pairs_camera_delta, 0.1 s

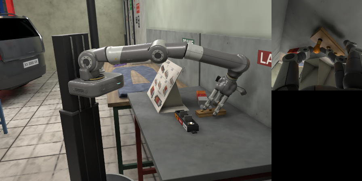R 469 63 1350, -13 70 70, -65 48 -60, 18, tips 0 -23 175, 30 94 176, 0 19 177, -30 94 176. Base. Camera 533, -6 -96 -28

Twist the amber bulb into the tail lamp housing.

position x=+1 y=+5 z=+0 rotation rx=+0.6 ry=-0.1 rz=+0.3 grip=-15 thumb thumb_x=+0 thumb_y=+9 thumb_z=-3 index index_x=+0 index_y=+0 index_z=+0 middle middle_x=+0 middle_y=-12 middle_z=-5 ring ring_x=+0 ring_y=+0 ring_z=+0
